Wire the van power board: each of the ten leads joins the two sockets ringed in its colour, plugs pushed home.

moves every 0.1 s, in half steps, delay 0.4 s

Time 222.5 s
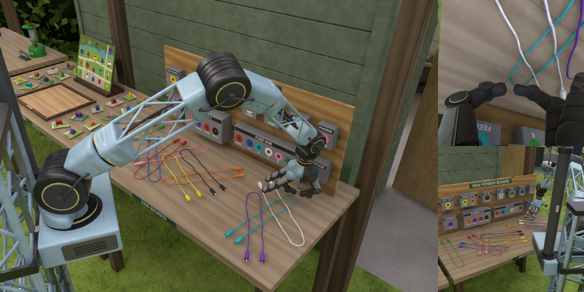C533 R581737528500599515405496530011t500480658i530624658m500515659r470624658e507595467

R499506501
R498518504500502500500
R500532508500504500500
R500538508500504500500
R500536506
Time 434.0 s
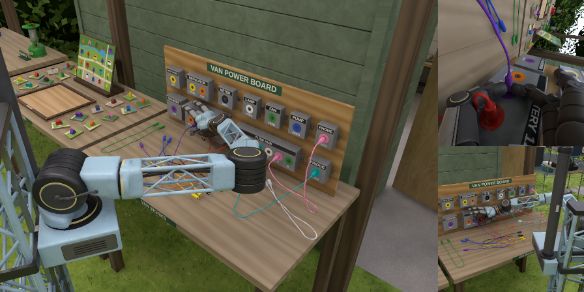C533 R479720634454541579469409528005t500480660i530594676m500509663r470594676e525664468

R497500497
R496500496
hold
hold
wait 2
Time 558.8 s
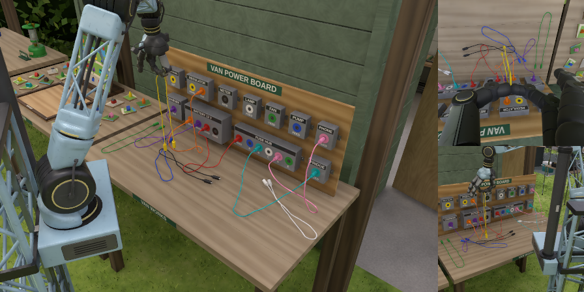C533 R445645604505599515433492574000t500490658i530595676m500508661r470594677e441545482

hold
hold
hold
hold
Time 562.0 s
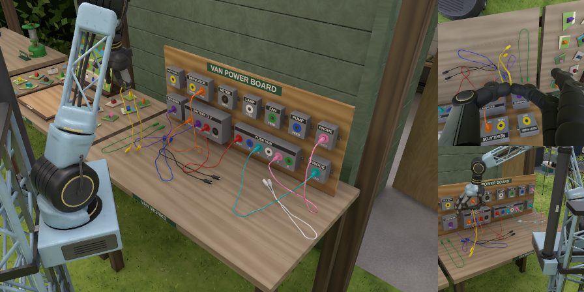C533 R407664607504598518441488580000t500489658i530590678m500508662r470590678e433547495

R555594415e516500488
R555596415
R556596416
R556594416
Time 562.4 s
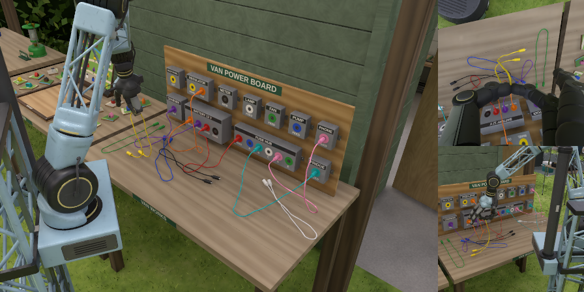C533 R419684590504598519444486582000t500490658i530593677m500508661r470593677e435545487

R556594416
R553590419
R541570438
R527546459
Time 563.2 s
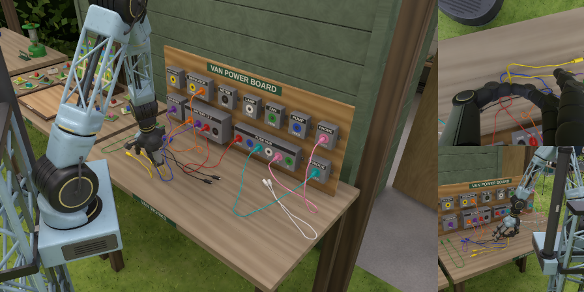C533 R440722557503598519445485582000t500490658i530594677m500508661r470594677e442549492

R515526478t500512492i500499501m500479486r500499501e458510546
R514526479t500514490i500502500m500476483r500501500e457512548
R518526481t500513491i500501500m500478484e465516545
R521526478t500512492i500501499m500480486e471518545
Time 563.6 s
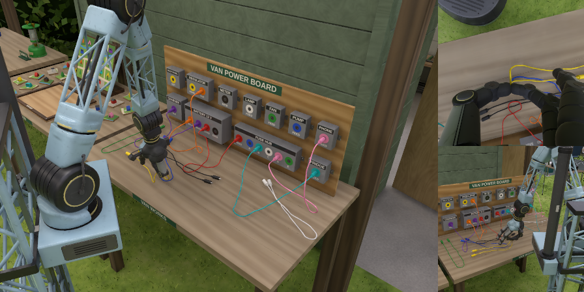C533 R445729551504598520446485583000t500490659i530591677m500508662r470591677e439551499

R521534467i500501499r500502499e472526555
R523540460t500511492i500503499m500481487r500503499e473534562
R520536463t500504495i500511495m500490491r500511495e480534556
R514526471t500493498i500520489m500505496r500520489
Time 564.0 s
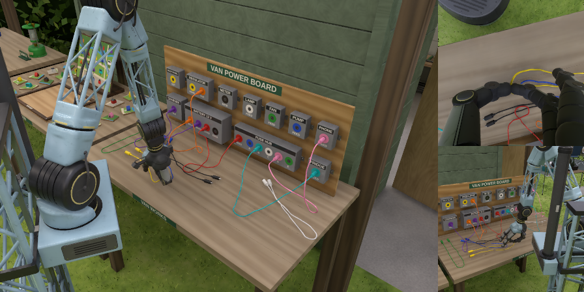C533 R448735546504598519445486583000t500489659i530592678m500508662r470592677e432554508

R506514483t500486499i500527483m500515498r500519489
R503500494t500485501i500522485m500516500r500516490
R500478500t500489501i500513490r500515489
R499460499i500506495m500505501r500511491
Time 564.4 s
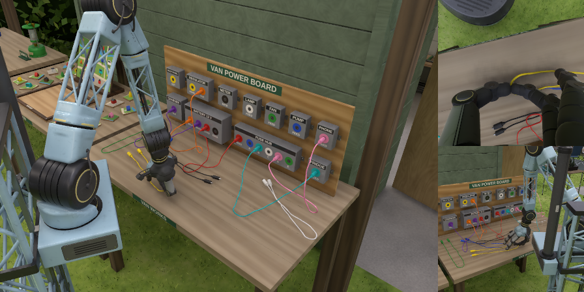C533 R453742539503598519445486583000t500488658i530598675m500508661r470598675e428560520

R499448499t500498500e515452421
R497446500i500501499e520452415
R500454500e526462419
R501466499e529474433
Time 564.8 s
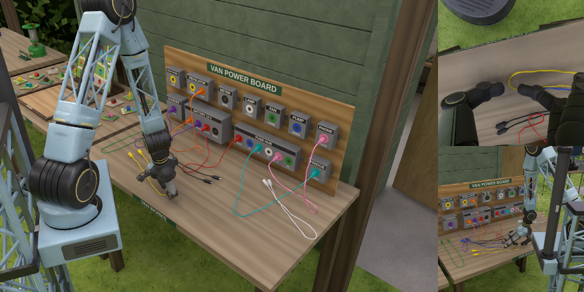C533 R453741538504598519445486583025t500475658i530623659m500523660r470620661e427560520

R501482499e522486461
R500494500e511496485
Re504500499
hold
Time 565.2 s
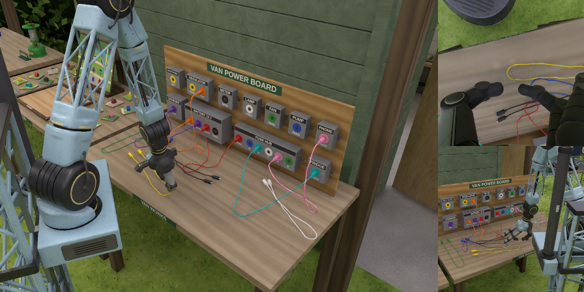C533 R453730537504598519445486583027t500474658i530624657m500524660r470624657e431551503

hold
R498498513e501502501
R496498528e491502511
R491496535e471504524
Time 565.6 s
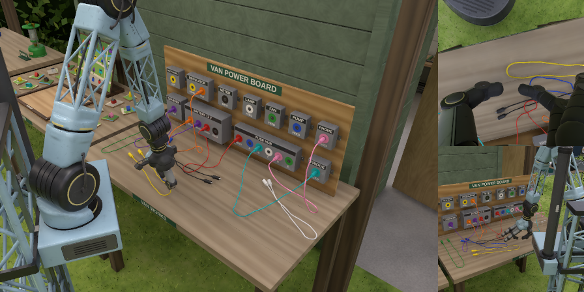C533 R453729538504598519445486583027t500474658i530624657m500524660r470624657e433549498

R483494537500494500500e453502529
R474492540500488500500e446502527
R471492540500488500500
R471492543501486499500
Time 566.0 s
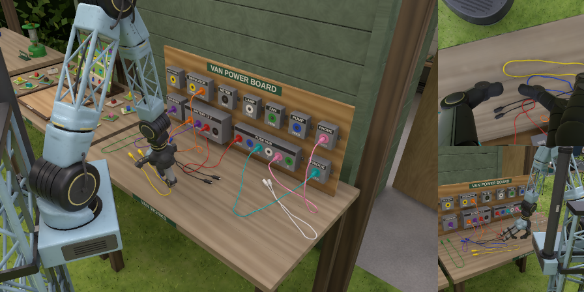C533 R453728541504598519446486583027t500474658i530624657m500524660r470624657e433549499

R465490556502468496500
R458488576502446496500
R455486587502434496500
R456486589503430494500
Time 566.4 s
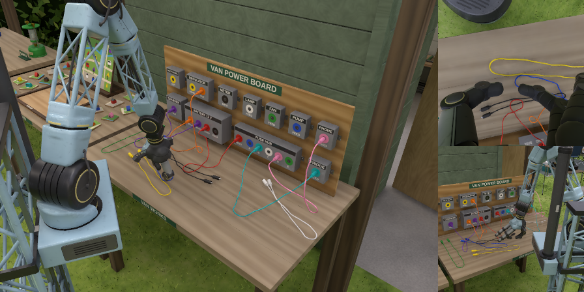C533 R447727550503598519439486578027t500474658i530624657m500524660r470624657e422550505

R456486586503428494500
R455486587504430496500
R453486588506430497500
R456486586507430499500e513516523
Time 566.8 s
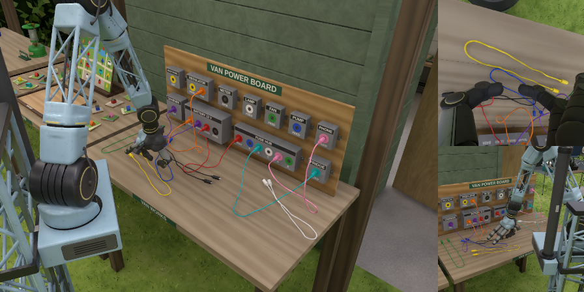C533 R438724566498598520413488548027t500474658i530624657m500524660r470624657e413551510

R456488586507430499500e519520526
R455496587507432499500e518526535
R457516583506442500500
R461538576506454500500
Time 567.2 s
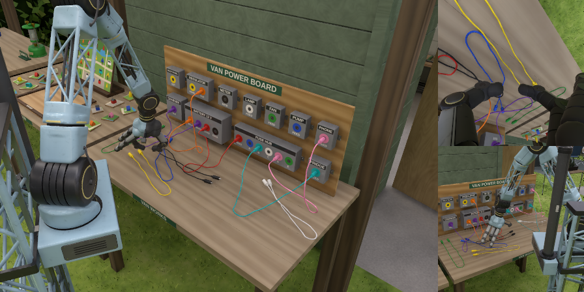C533 R428722584490598520400490497027t500474658i530624657m500524660r470624657e409554516

R472554555504474502500e499550561
R484560530503490500500
R491552511
R500538503
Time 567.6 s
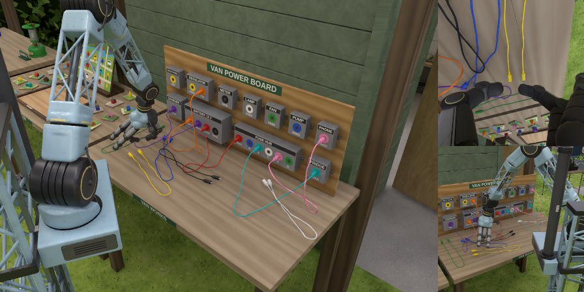C533 R419723602482597516412492453027t500474658i530624657m500524660r470624657e412560524

R501520499
hold
hold
R501500499
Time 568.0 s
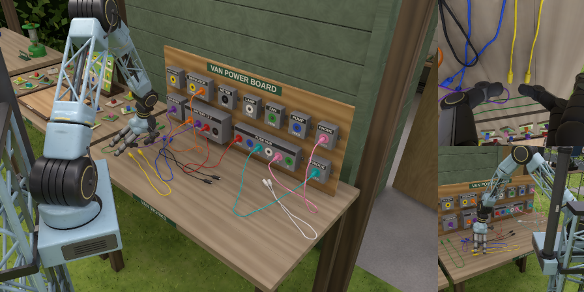C533 R416735608481597516417493445027t500474658i530624657m500524660r470624657e412570535

hold
hold
R496508504499500501500
R491520505498500504500
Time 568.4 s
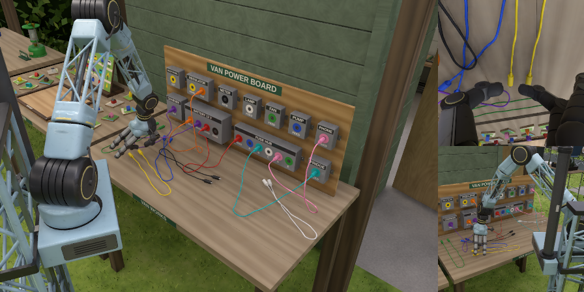C533 R416736608481597516416493445027t500474658i530624657m500524660r470624657e413571536

R490530509498500504500
R493532507498500504500
R494530505
R497526503
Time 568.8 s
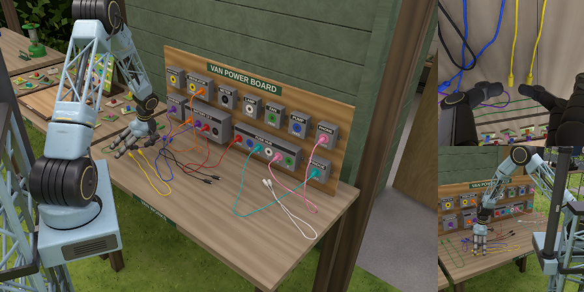C533 R415738609480597516417492446027t500474658i530624657m500524660r470624657e413572537

R500520500
R500512497
R501506499
hold
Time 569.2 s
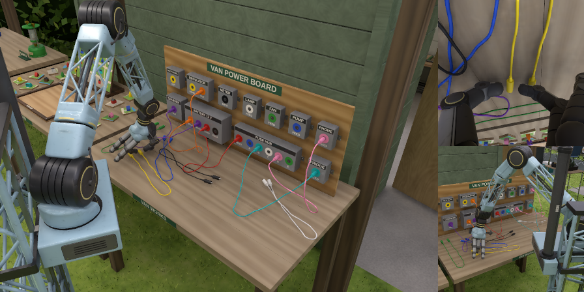C533 R414744610478596515417489446027t500474658i530624657m500524660r470624657e415577541

Rt500502500m500499500
Rt500504500m500495500
hold
Rt500504501
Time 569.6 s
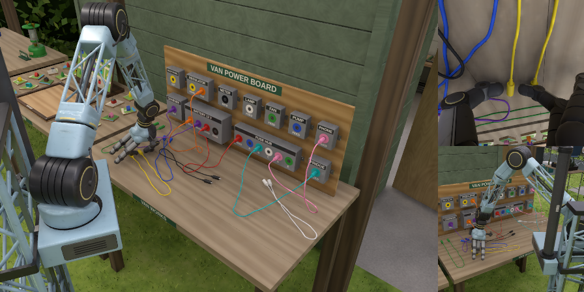C533 R414746610478596515417489446026t500474657i530624657m500523660r470624657e416579543

Rt500503501m500496501
Rt500503501m500496501
Rt500503500m500496500
Rt500504500m500496500
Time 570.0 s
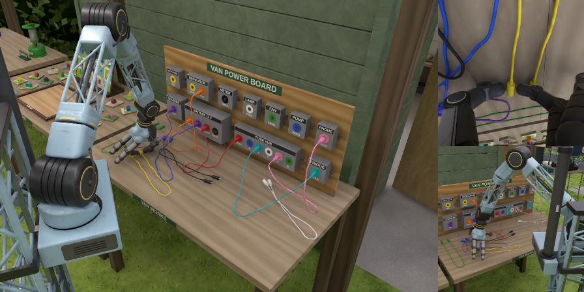C533 R414746610478596515417489446019t500477657i530624657m500520659r470624657e416579543

Rt500504500m500496501
Rt500504500
Rt500500499m500499499
Rt500502498i500496503m500495497r500496503
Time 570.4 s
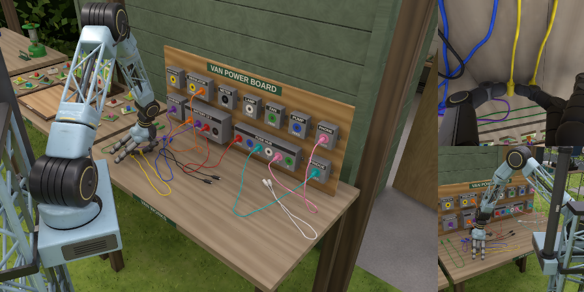C533 R414746610477596515417489446012t500481658i530624657m500516659r470624657e416579543

Rt500503497i500493506m500492495r500493506
Rt500502499i500493506m500497499r500492506
Rt500502499i500492506m500496499r500494505
Rt500503499i500493505r500493505
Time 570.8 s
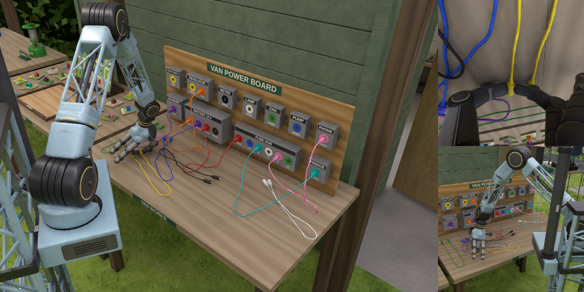C533 R414746610477596514417488446009t500482658i530624657m500515660r470624657e416579543

Ri500494504m500495498r500494504
Rt500504498i500493504r500493505
Ri500494504m500494498r500494504
R499504499t500505497m500493497
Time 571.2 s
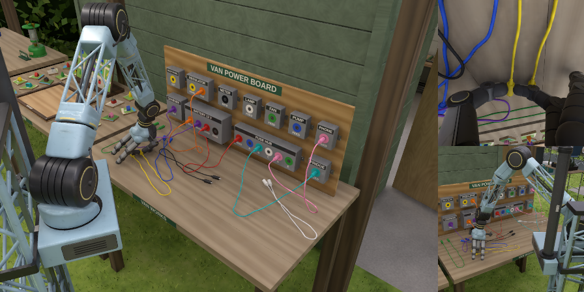C533 R414746610477596514417488446008t500482658i530615664m500514659r470616664e416579543

R499492499i500501500m500492497r500500501
R499474499t500506497i500503498r500503498
R499448499i500504498m500490496r500503498
R499424499500502500500t500507497i500501499m500489495
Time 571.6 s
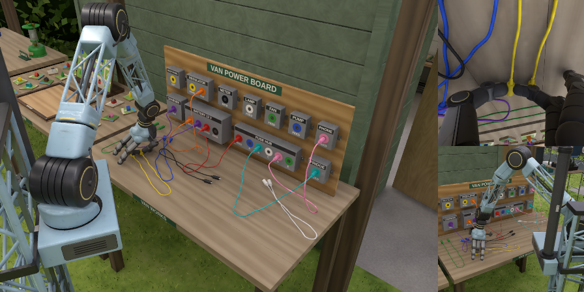C533 R414746610477596514417488446007t500483658i530608669m500514659r470609669e416579543

R501402499494514508500t500508496i500497502m500488494r500498501e480448451
R506390500489530518500i500497502m500488493r500495503e493448447
R518394502486546529500t500509495i500496502m500487493e514458452
R527406503486556538500t500510495m500486492e533470462
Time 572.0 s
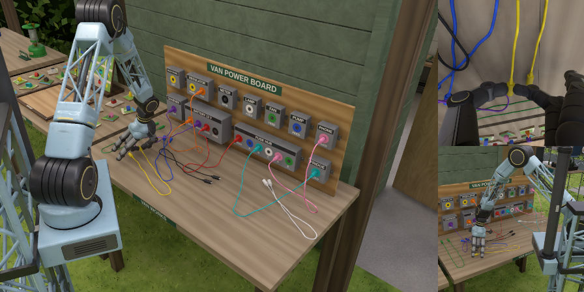C533 R414738610478596515417489446007t500483658i530611667m500513660r470610668e414575540

R540416502487560542500i500498501m500485492r500499500e547476463
R547418504492562545500t500511494i500501499m500484491r500501499
R549420504498562545500i500502499r500502499
R554422505504562545500t500511493i500502499m500483489
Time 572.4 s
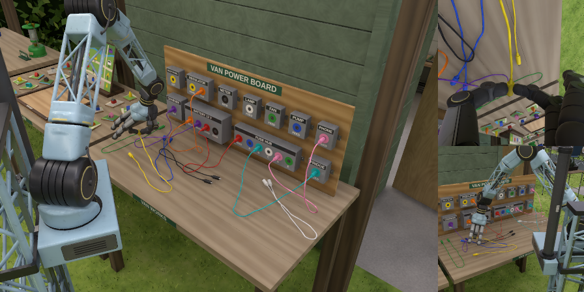C533 R415717610467593515409473470007t500483658i530607670m500513660r470607670e412565529

R559428508511562544500t500512493m500482489
R564434517515562543500m500481489
R571442533519558539500
R578452550520554533500t500513492i500499500m500480488
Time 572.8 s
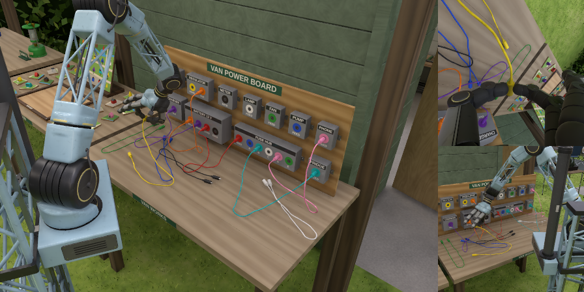C533 R424699611450581530418445512007t500483658i530607670m500513660r470608669e422559520

R583468565516538523500
R581484575509518510500t500514491i500499501m500479486r500499501
R572496576504506504500
R562500568t500515491i500498501m500477485r500498501
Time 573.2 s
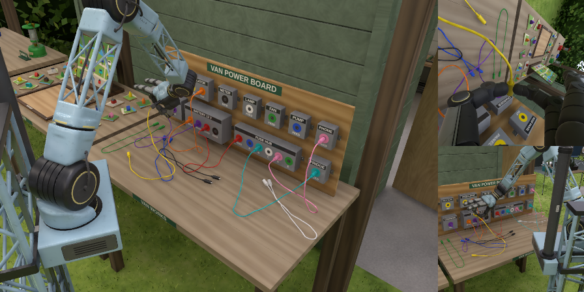C533 R438685617449561561448422534007t500483659i530608669m500513660r470608669e432555511

R550500555
R542498546
R530500535t500516489i500498501m500476483r500498501
R522500524t500518489i500496503m500474483r500495503
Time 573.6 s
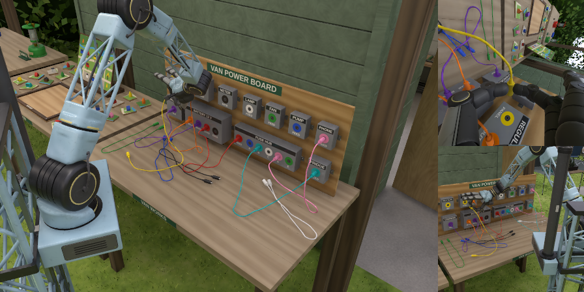C533 R454682632452553570459416536007t500483659i530608670m500513660r470608670e440561516

R511498512i500495503r500494503
Rt500518488m500473482r500496502
R500500500501500499500t500519488i500498501m500472481
Rt500519487m500471480
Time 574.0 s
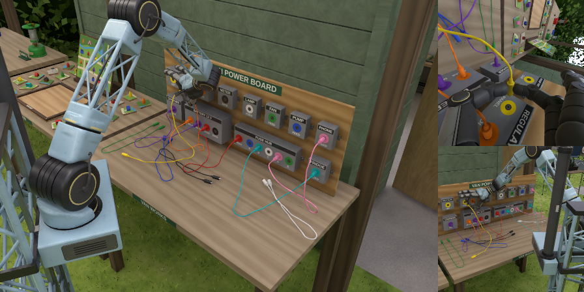C533 R462682641452553570459416536007t500483659i530605671m500513660r470605671e444568522

Rt500520487
Rt500520486m500470479
R496498496
R485498481t500521485i500499500m500469477r500499500
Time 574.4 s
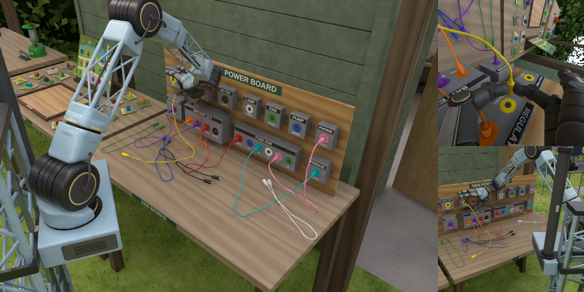C533 R463682642453553570459416535006t500483659i530601673m500513660r470600673e445569522

R469500463
R453504445t500522485i500499501m500468476r500499501
R445510434499500499500
R445522428496500496500t500521486i500496502m500470478r500497502
R450534427492498491500r500496502
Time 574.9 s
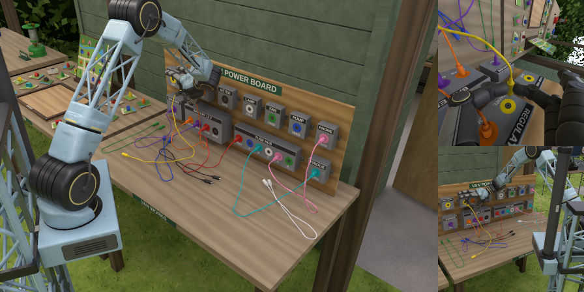C533 R462682641453553570459416535006t500483659i530600674m500513661r470600674e444568521

R455544430485498487500t500519487i500496502m500472481r500495502
R459550432480498481500t500521486i500498501m500469478
R462554432478498476500t500523484m500467475e451476488
R463554433477498475500t500525482m500464472
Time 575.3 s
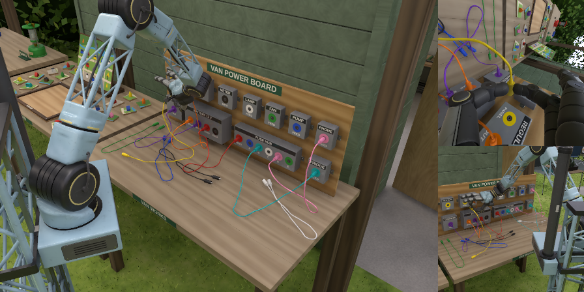C533 R451684628454554570458417536006t500484659i530599675m500513661r470599674e440561515

R463556433474498475500m500464471
R463554433476498473500
R462554432476500473500
R461556433476500473500
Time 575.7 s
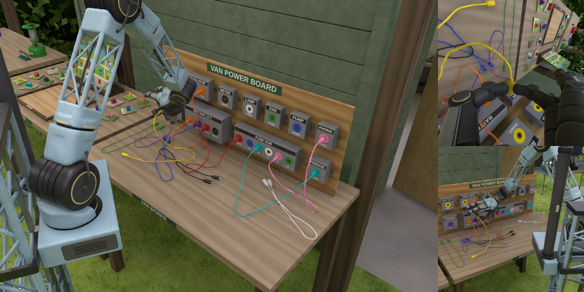C533 R442695613461567563447428545006t500484659i530595676m500513661r470595676e432555511

R462556432476500473500
R463558433476498473500
R463560436476498473500
R467564443477500475500
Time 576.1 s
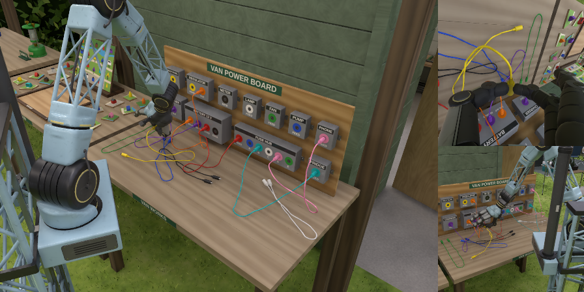C533 R435707598475583550435447555006t500484660i530595676m500514661r470594676e422552509

R477562456482500481500
R484560471488500487500
R491558478491500490500t500523483i500498501m500465473r500498501
R492546485493500495500t500520486i500493503m500469478r500493503e497528538
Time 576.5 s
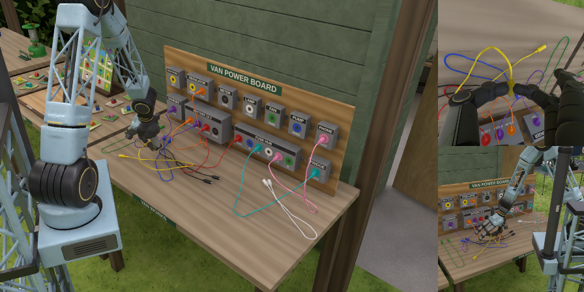C533 R428719584491593535427470561006t500484660i530595676m500514661r470594676e413551511

R496532493t500517488i500492503m500474482r500491503e462522535
R497524500t500514491m500479487e450520532
R501522501501500499500t500513491i500499500m500480488r500499500e460520528
R503524500i500503499r500505499
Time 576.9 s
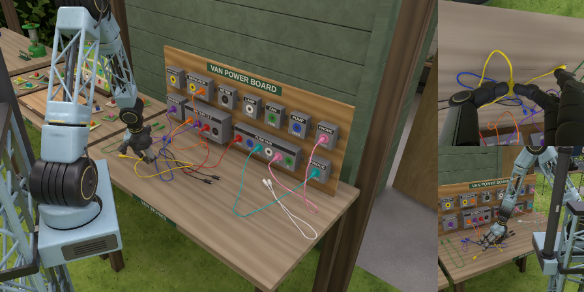C533 R424732577502597526424485563006t500484660i530595676m500514661r470594676e411557519

R499522499i500505498r500506498
R497526500i500505498r500505498
R503530500t500512492m500482489r500503499
R503522500t500505497i500500501m500491496r500501500
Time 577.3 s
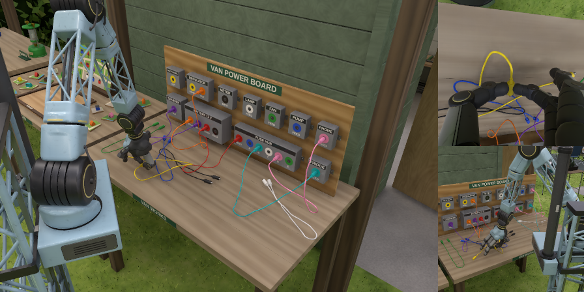C533 R423738576502597525424486563006t500484660i530587679m500514661r470586679e404561526

R500508500t500499500i500497501m500499500r500498501
Rm500501500
Rt500499500i500497501
Rt500498500i500497501m500502500
